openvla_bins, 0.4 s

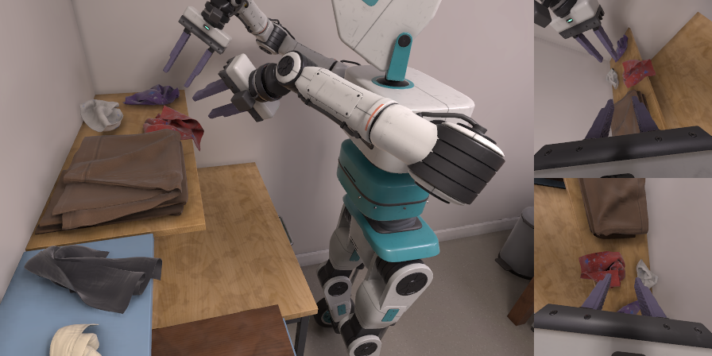R -243 -281 937, -60 71 36, -80 -56 -23, 54. L -136 -167 777, -73 7 68, 56 62 55, 43. Base. Camera 1575, 3 -83 -55

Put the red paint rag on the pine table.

126 128 132 123 152 135 108 130 129 151 149 145 162 85 128 128 128
